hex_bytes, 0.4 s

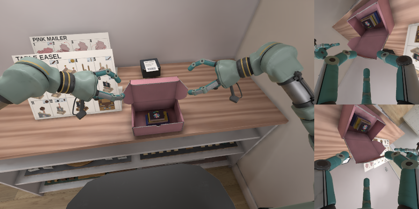R 145 365 429, -75 60 28, -66 -72 -21, 96, tips 0 -56 147, 49 28 147, -49 28 147. L -147 367 389, 65 61 46, -70 72 3, 55, tips 0 36 146, 30 -18 147, -30 -18 147. Base. Head -8 49. Camera 1406, 0 75 66, 100 0 0

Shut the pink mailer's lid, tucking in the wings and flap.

61280B8DF913A0DA995458007B180185E83C8017A383C8016137EE8D96F7A2A59152980087F8038727C68037907BE802800800800800800
